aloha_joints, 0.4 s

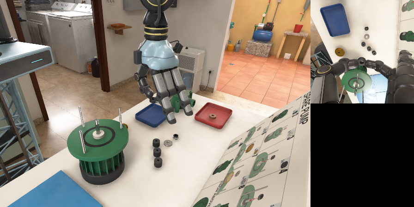R joints 13 34 25 101 -18 49 50, 726 60 188, 0 0 -100, 87 -49 0, 15, tips 0 -22 158, 30 109 169, 0 17 160, -30 106 171. Torso joints 565. Base. Camera 896 -412 467, -29 81 -51, 94 35 3
[0.232, 0.595, 0.434, 1.762, -0.322, 0.851, 0.866, 0.10, 0.000, -0.022, 0.158, 0.030, 0.109, 0.169, 0.000, 0.017, 0.160, -0.030, 0.106, 0.171, 0.565, 0.000, 0.000, 0.000]

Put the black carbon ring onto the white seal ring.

[0.375, 0.456, 0.422, 1.904, -0.246, 0.842, 0.785, 0.01, 0.000, -0.019, 0.157, 0.030, 0.111, 0.169, 0.000, 0.012, 0.158, -0.030, 0.110, 0.169, 0.565, 0.000, 0.000, 0.000]
